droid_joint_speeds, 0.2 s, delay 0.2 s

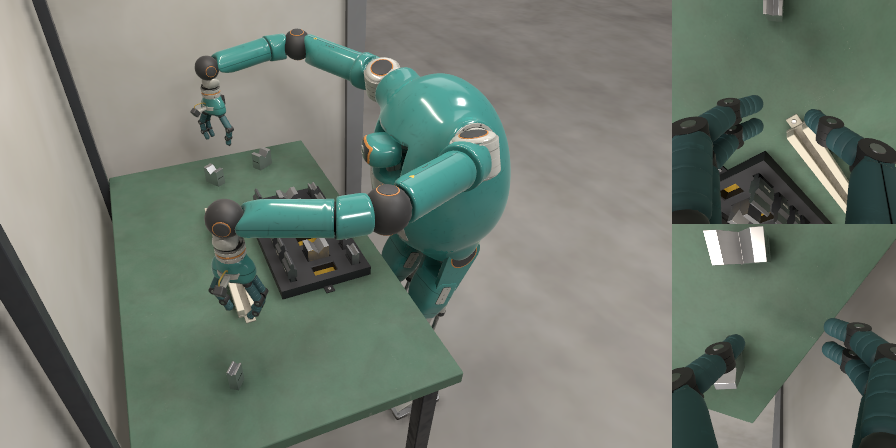R joints 83 82 -76 75 100 -85 68, 501 -481 117, 0 0 -100, 54 -84 0, 70, tips 0 -44 145, 12 43 147, -12 43 147. L joints 94 50 -77 53 -84 90 -14, 610 289 128, 0 1 -100, 81 -59 0, 36, tips 0 27 146, 12 -26 147, -12 -26 147. Torso joints 480. Base. Camera 689 1041 926, -29 -73 -62, -93 37 -1

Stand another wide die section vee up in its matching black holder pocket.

[0.00, -0.01, 0.00, 0.00, 0.00, 0.00, 0.00, 0.44, 0.000, 0.000, 0.000, 0.000, 0.000, 0.000, 0.000, 0.000, 0.000, 0.00, -0.01, 0.00, -0.02, 0.00, 0.00, -0.01, 0.71, 0.000, 0.000, 0.000, 0.000, 0.000, 0.000, 0.000, 0.000, 0.000, 0.000, 0.000, 0.000, 0.00]
